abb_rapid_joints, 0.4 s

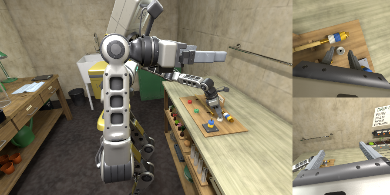R joints 25 65 53 129 -90 88 12, 335 -378 537, 96 26 -13, 26 -96 6, 110. L joints 58 12 -64 70 -140 70 33, 600 24 64, 45 -16 -88, -33 -95 0, 44. Torso joints 409. Base. Camera 225 -748 627, -9 87 -49, 100 6 -7
T_ROB_R: MoveAbsJ [24.8,64.7,53.2,128.6,-90.5,88.4,12.1], vmax, fine, tool0;
T_ROB_R: g_MoveTo 110.0;
T_ROB_L: MoveAbsJ [58.5,11.8,-64.4,69.7,-140.1,69.7,32.5], vmax, fine, tool0;
T_ROB_L: g_MoveTo 44.0;
Set_torso [408.9];
Set_base [0.0,0.0,0.0];

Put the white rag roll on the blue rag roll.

T_ROB_L: MoveAbsJ [56.6,10.2,-65.5,65.0,-141.3,65.2,31.6], vmax, fine, tool0;
Set_base [-0.1,0.1,0.0];
